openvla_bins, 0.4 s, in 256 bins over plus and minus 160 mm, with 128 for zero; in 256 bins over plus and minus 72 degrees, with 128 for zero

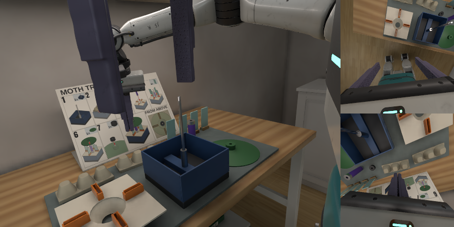R -127 40 631, 8 88 46, -99 14 -10, 2. L -15 -34 228, 10 95 31, 52 -31 80, 128. Camera 364, -10 -95 -30

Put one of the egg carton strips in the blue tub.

134 151 148 126 104 120 77 128 128 128 128 128 128 255
